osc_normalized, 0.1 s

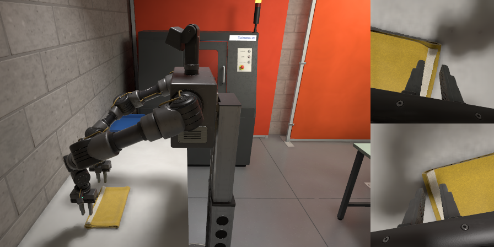R 546 -108 80, 0 0 -100, -100 0 0, 26. L 540 143 78, 0 1 -100, 100 0 0, 26. Base. Camera 72 1072 934, 0 -92 -39, -100 -1 1

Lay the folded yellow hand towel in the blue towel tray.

[-0.050, 0.003, 0.025, 0.001, -0.009, -0.002, 0.53, -0.052, -0.010, 0.026, 0.001, -0.019, 0.000, 0.52, 0.000, 0.000, 0.000]
